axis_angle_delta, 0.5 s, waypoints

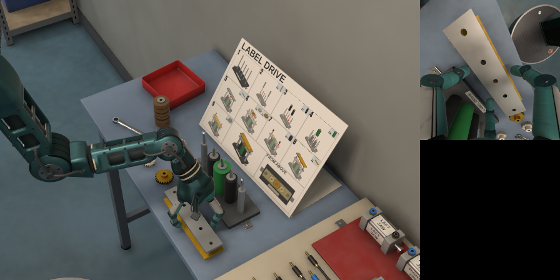R 427 -196 46, 0 0 -100, -45 89 0, 85, tips 0 -51 152, 45 26 153, -44 25 152. Base. Camera -37 -922 1263, 39 56 -74, 82 -57 1

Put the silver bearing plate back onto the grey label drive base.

position: 0.0 0.0 0.0; rotation: -0.60 0.80 -0.06 0.2; gripper: 6.4; thumb: 0.0 1.2 -0.1; index: -1.2 -0.7 -0.2; middle: 1.1 -0.6 -0.1
base: 0.0 0.0 0.0
